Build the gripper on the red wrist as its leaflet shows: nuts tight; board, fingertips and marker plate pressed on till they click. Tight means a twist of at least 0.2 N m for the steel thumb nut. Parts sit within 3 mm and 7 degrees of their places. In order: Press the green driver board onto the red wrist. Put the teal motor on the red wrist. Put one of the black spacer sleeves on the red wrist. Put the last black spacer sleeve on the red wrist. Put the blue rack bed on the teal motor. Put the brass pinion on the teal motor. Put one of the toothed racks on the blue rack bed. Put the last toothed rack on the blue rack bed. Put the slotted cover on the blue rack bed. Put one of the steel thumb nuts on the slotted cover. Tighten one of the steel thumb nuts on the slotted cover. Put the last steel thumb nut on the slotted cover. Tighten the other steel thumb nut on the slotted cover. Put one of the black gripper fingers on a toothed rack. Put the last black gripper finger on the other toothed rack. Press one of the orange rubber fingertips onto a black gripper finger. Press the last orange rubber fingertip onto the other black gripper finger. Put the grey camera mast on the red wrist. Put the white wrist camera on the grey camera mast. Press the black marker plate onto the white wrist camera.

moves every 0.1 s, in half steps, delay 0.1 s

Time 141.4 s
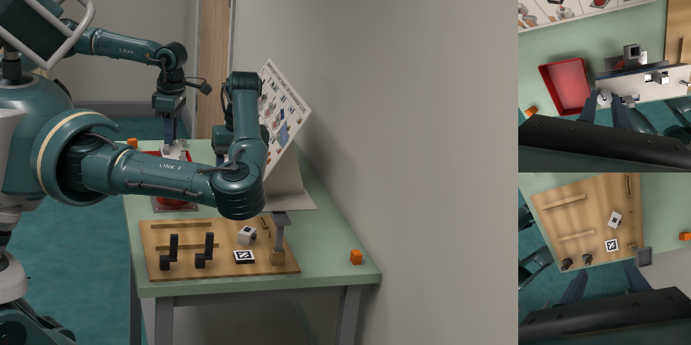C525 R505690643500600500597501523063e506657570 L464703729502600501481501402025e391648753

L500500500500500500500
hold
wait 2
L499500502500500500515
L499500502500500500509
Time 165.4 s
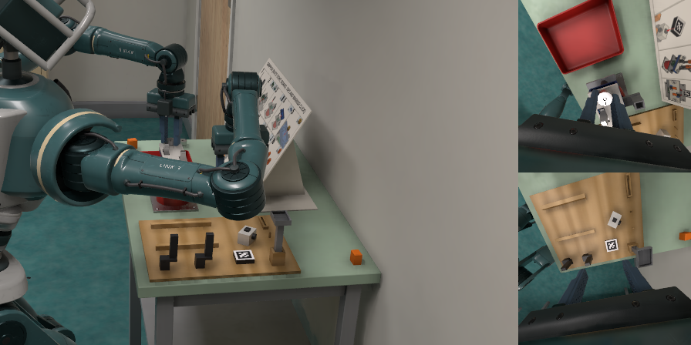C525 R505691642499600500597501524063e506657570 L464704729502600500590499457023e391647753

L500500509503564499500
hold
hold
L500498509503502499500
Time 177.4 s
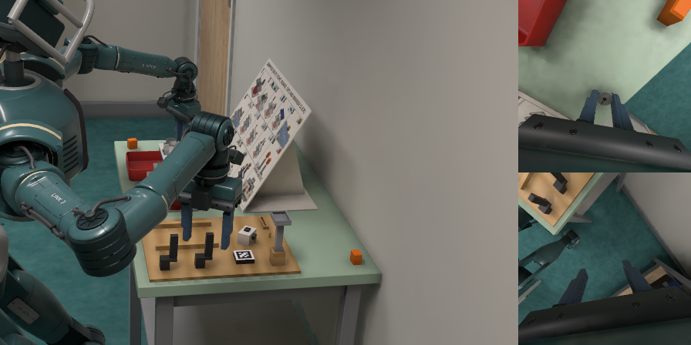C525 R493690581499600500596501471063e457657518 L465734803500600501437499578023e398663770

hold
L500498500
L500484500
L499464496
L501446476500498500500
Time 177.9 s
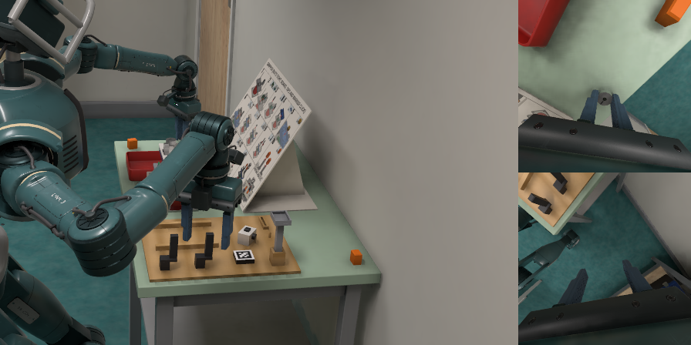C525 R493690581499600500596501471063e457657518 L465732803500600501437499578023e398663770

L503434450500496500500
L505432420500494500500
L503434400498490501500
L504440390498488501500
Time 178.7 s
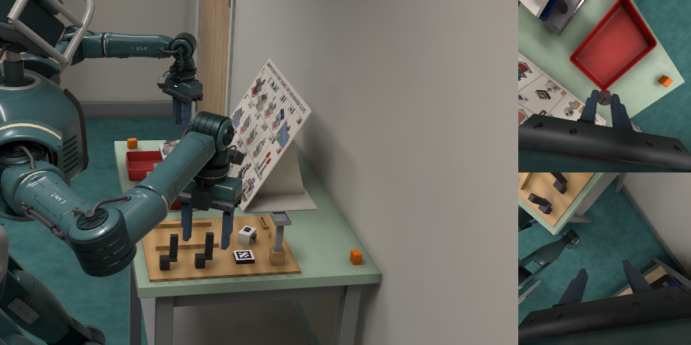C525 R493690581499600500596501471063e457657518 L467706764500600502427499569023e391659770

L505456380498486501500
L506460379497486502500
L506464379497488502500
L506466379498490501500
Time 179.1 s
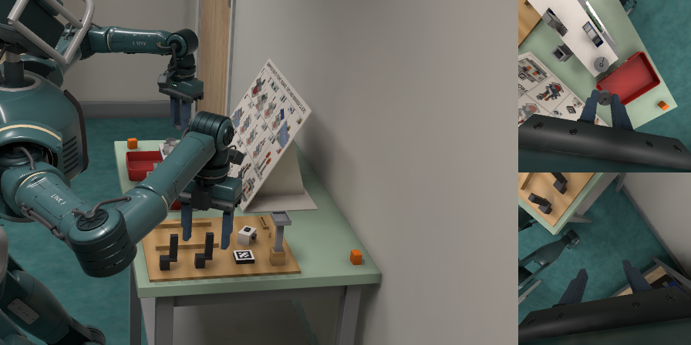C525 R493690581499600500596501471063e457657518 L469697738500600501421499561023e399654769

L506468379498490501500
L507472376498490501500e576462469
L506480379498492501500
L506500393
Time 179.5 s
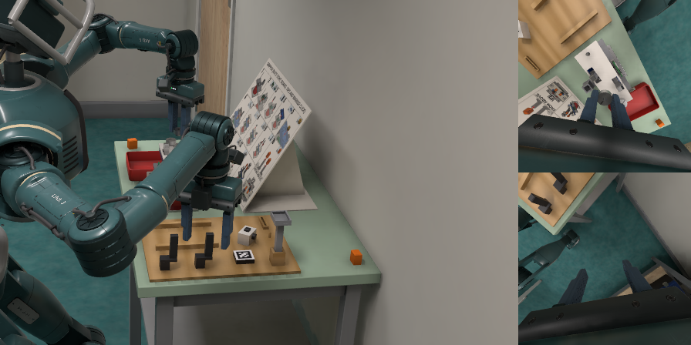C525 R493690581499600500596501471063e457657518 L470690711500600501417499555023e414647764

L504520416497498499500
L504534452
L501538483
L499524498
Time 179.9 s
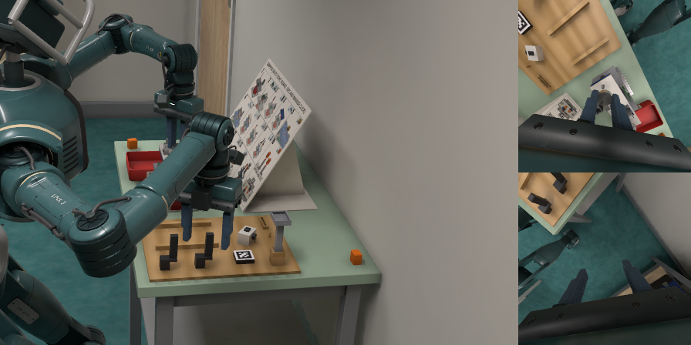C525 R493690581499600500596501471063e457657518 L471695696500600500416500554023e426645757

hold
hold
L500500500
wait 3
L502502499
L503506498
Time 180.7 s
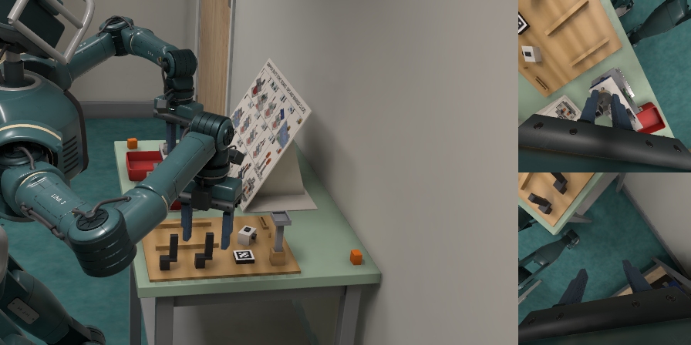C525 R493690581499600500596501471063e457657518 L471697696500600500416500554023e426646758

L503510498503500501500
L504510499
L504510499
L502510499
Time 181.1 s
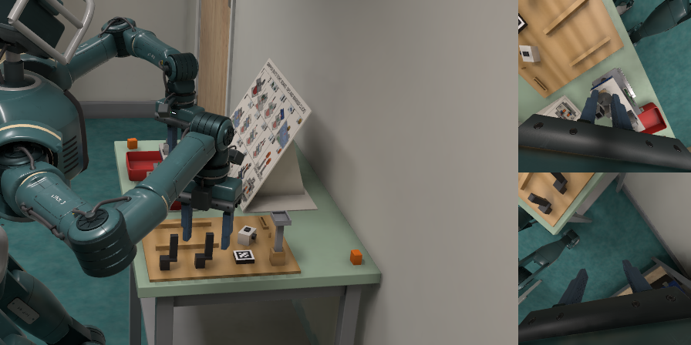C525 R493690581499600500596501471063e457657518 L472699696500600501416499554023e428646757

L500510500
L500510500
L500510500
L500510500
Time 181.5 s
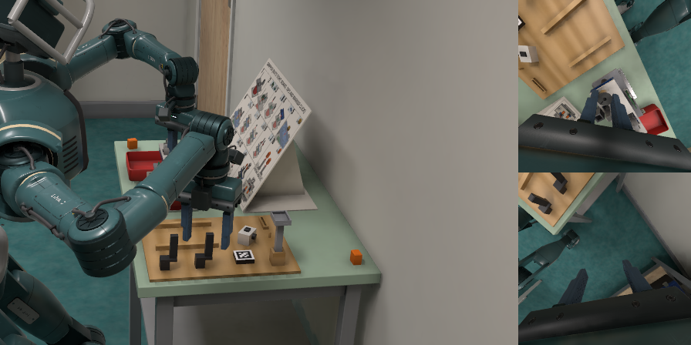C525 R493690581499600500596501471063e457657518 L472701695500600501416499554023e428647757

L500510500
L500510500
hold
hold
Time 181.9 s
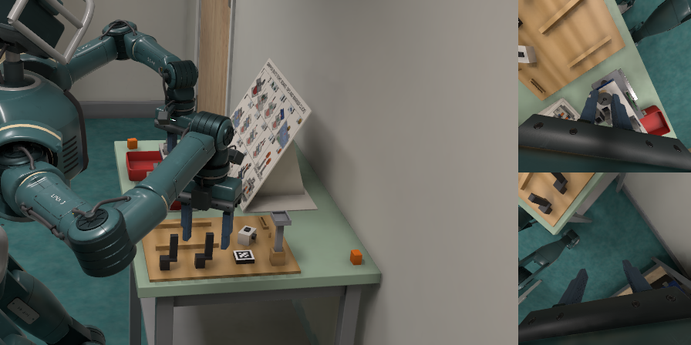C525 R493690581499600500596501471063e457657518 L471703695500600501416499554023e428648757

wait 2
L501502502500522500500
L501502502500550500500e498500501
L501502502500576500500
L501502502500594500500
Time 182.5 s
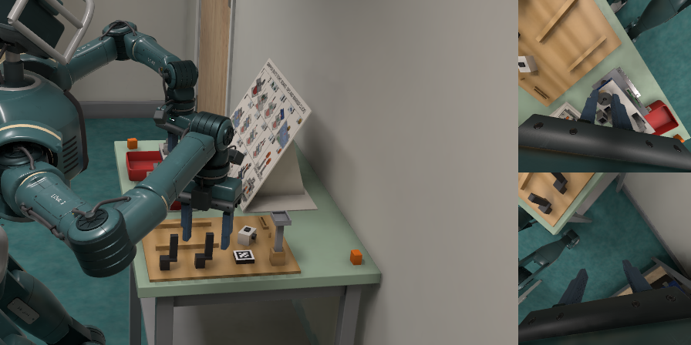C525 R493690581499600500596501471063e457657518 L471703695500600501427499568023e428648757

L501502502500602500500
L501502502500602500500e500504500
L501502502500602500500
L501502502501602502500
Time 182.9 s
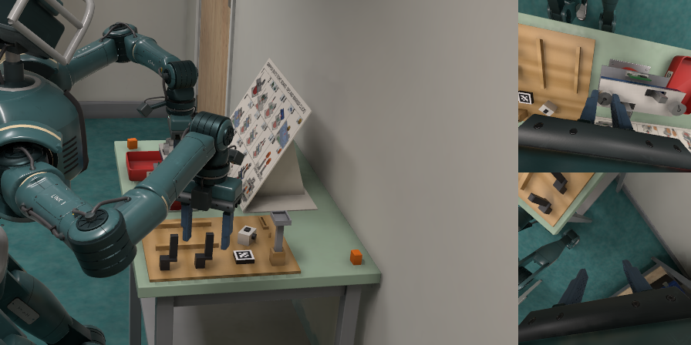C525 R493690581499600500596501471063e457657518 L472703695500600501492499600023e428650757

L501502502501604502500
L501502502500602500500e500502500
L501502502500602500500
L502502503501602502500
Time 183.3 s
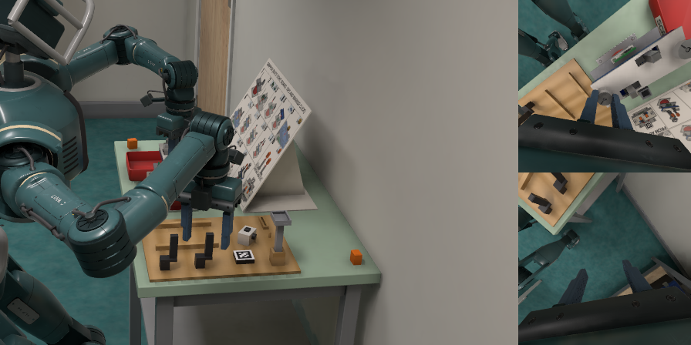C525 R493690581499600500596501471063e457657518 L471703695500600501564499577023e428651757

L502502503501602502500
L502502503500602500500
L502502503500602500500e500504500
L502502503501602502500
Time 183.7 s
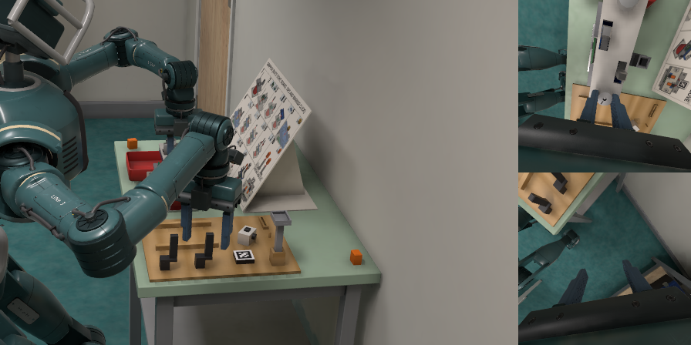C525 R493690581499600500596501471063e457657518 L471703695500600501599500510023e429653758

L502502503501602502500
L502502503500602500500
L502502503500602500500e500504500
L502502503501602502500
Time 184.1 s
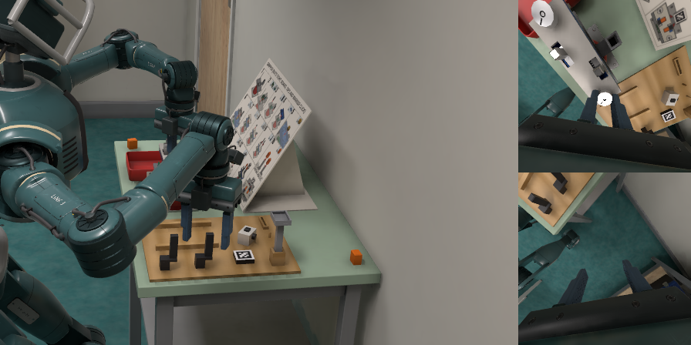C525 R493690581499600500596501471063e457657518 L471703695500600501578500438023e429655758

L502502503500602500500
L502502503500604500500
L502502503502602499500e500502500
L504502502502602499500
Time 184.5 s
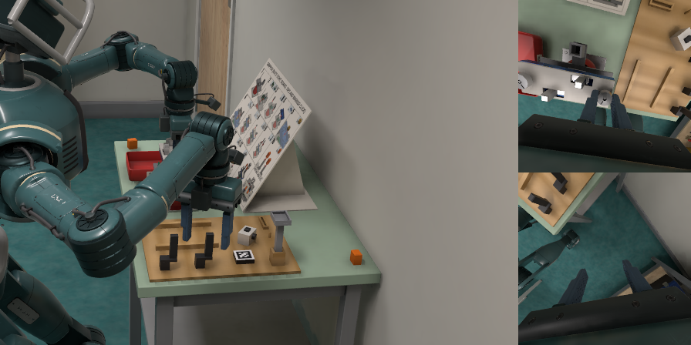C525 R493690581499600500596501471063e457657518 L471703695500600500511500401023e429656758

L504502502501604502500
L504502502501596502500
L504502502502566499500
L504502502502534499500e500496500
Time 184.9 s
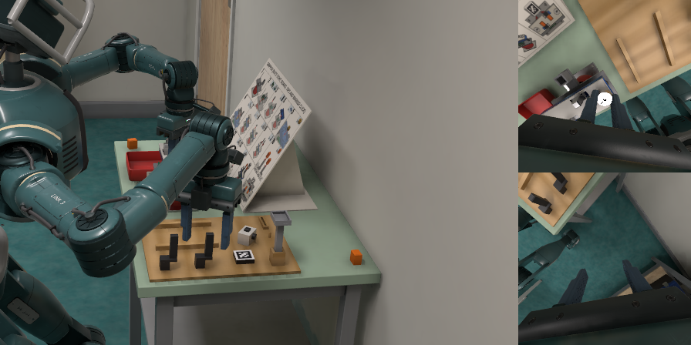C525 R493690581499600500596501471063e457657518 L471703695500600501440500420023e429657758

L504502502500518500500
L504502502500514500500
L504502499502516499500e506524498
Re500498500 L503502498502518499500e518582488
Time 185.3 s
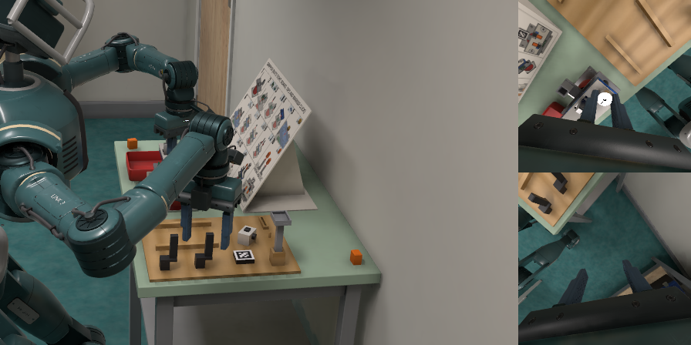C525 R493690581499600500596501471063e457657518 L471703695500600501425500434023e429657758

L502502503e517616482
L503502505499502498500e507582486
hold
L503502505
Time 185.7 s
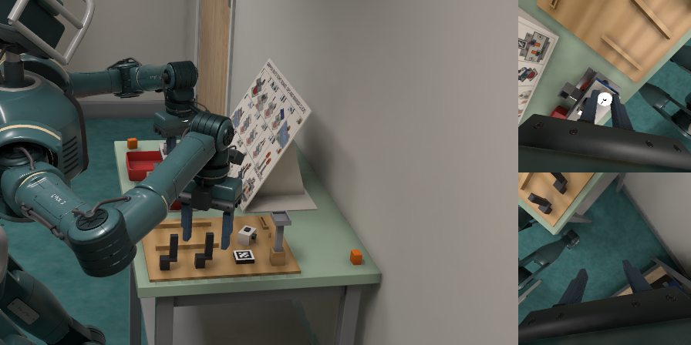C525 R493690581499600500596501471063e457657518 L471703695499600501420500441023e432674755

hold
L501500502500500500500
hold
hold
hold
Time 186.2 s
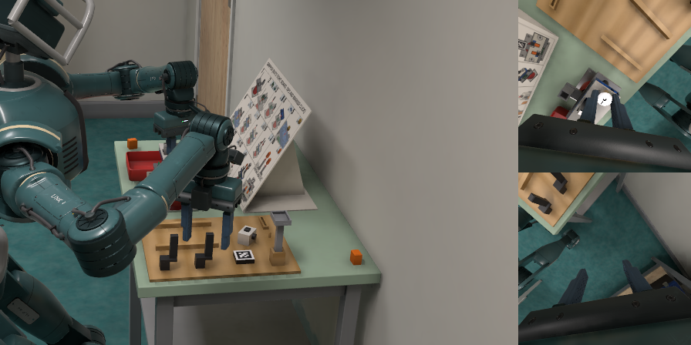C525 R493690581499600500596501471063e457657518 L471703695500600500419500441023e432675754

L500500500500500500500
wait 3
L500500500500500500515
L500500500500500500511
hold
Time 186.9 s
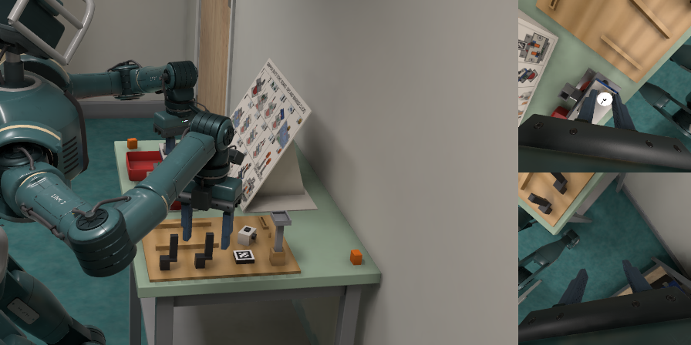C525 R493690581499600500596501471063e457657518 L471703695499600500419500442033e432675754

hold
L500500500500498500500
L501500502502482499500e498490504
L502502503502460499500e492470513
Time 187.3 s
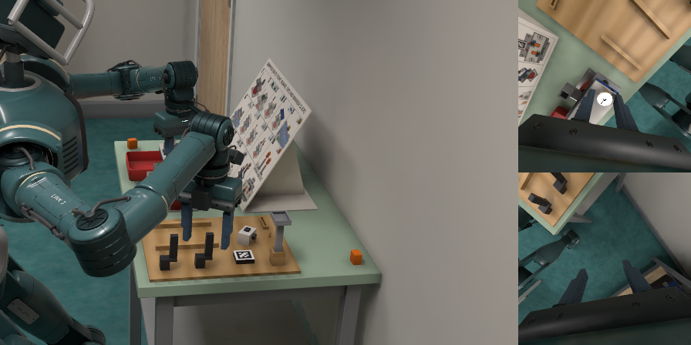C525 R493690581499600500596501471063e457657518 L471703695500600501420500440034e432675754

L502502503499434498500e488448515
L501500502499410498500e490448511
L500498500499400498500e493454507
L500500500499398498500
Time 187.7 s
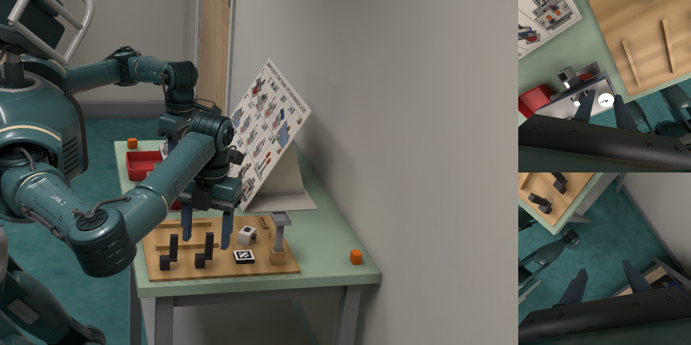C525 R493690581499600500596501471063e457657518 L472704696500600501464501407034e431666757

L500500500500396500500
L500502500500396500500
L500500500499398498500e500494500
L499500498499398498500
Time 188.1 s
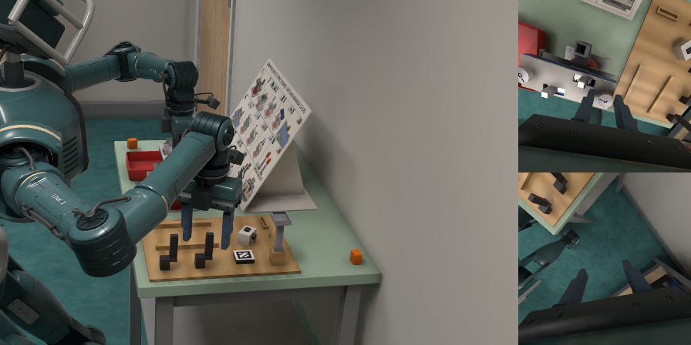C525 R493690581499600500596501471063e457657518 L472704696500600501540501408034e430663757

L500500500499396498500
L500500500499396498500
L500500500500396500500e498492501
L500500500500396500500
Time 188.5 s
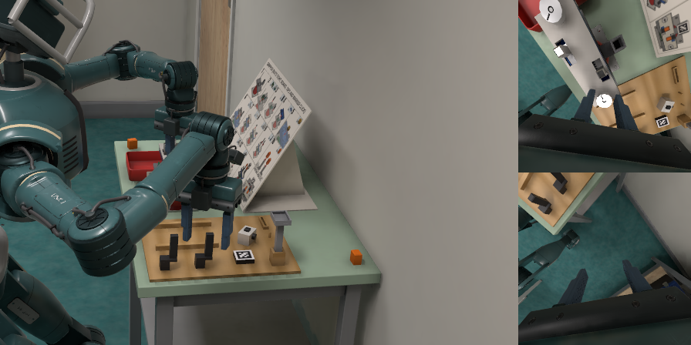C525 R493690581499600500596501471063e457656518 L471704696500600501593500463034e430662757

L502500499499396498500
L500500500499398498500
L500500500500398500500
Re500502500 L500500500500398500500e500490500
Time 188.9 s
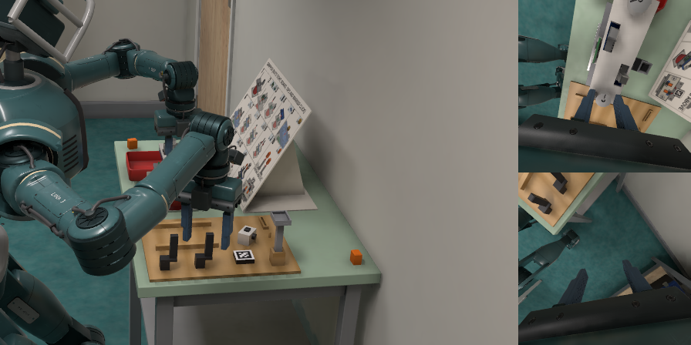C525 R493690581499600500596501471063e457656518 L472704696500600501592500539034e430661758

L500500500502396499500
L500500500502396499500
L500500500499398498500
L500500500499398498500
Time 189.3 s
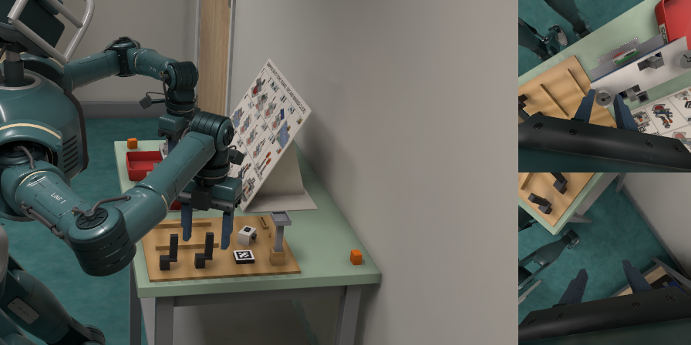C525 R493690581499600500596501471063e457656518 L472704695500600501537499593034e430659757

L500500500500396500500
L500500500500396500500e498492501
L500500500500396500500
L499500498499398498500
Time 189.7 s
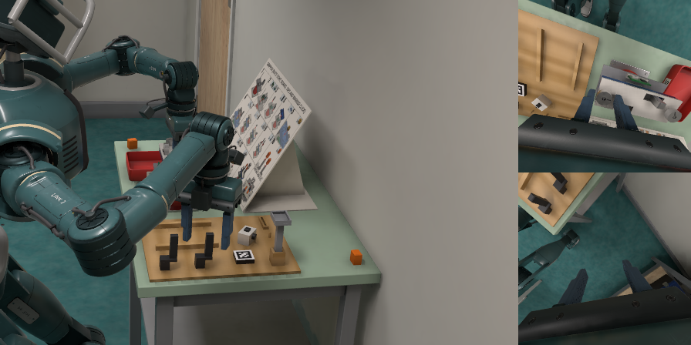C525 R493691581499600500596501471063e457656518 L472704696500600501461499592034e430659758

L500500500502398499500
L500500500502398499500
L500500500500410500500e497490502
L500500500500430500500
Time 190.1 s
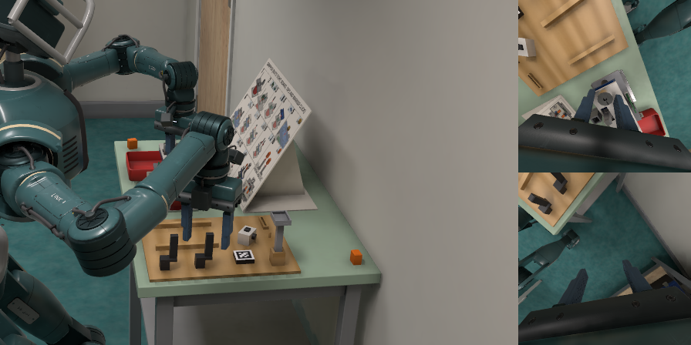C525 R493690581499600500596501471063e457657518 L472704695500600501408500540034e430658758

L500498500500458500500
hold
L500500500
L500500500500500500500
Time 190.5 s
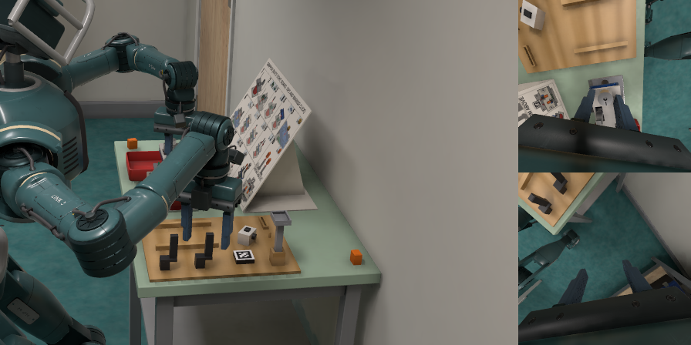C525 R493690581499600500596501471063e457657518 L472704695500600501401500515034e429657758

hold
L500500500500500500466
hold
hold
hold
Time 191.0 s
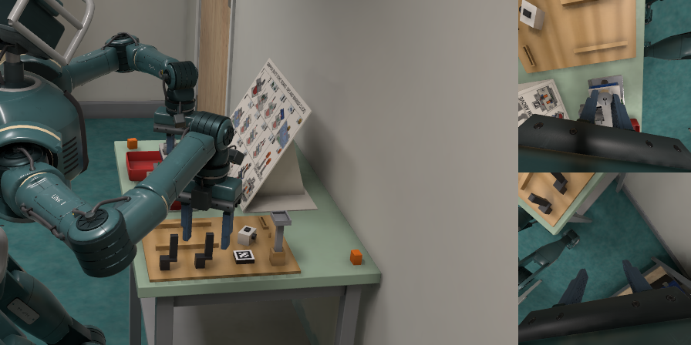C525 R493690581499600500596501471063e457657518 L471704695500600501401500515024e429657758

hold
L500500500500516500500
L500500500500540500500
L500500500500568500500
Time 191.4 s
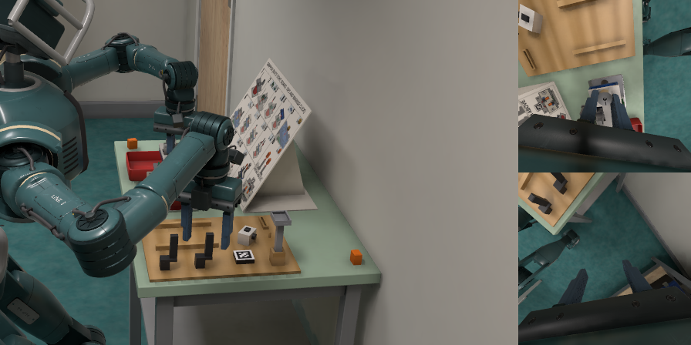C525 R493690581499600500596501471063e457657518 L471704695500600501403500523023e429657758

L500500500500590500500
L500500500500600500500
L500500500500604500500
L500502500501604502500e502500499
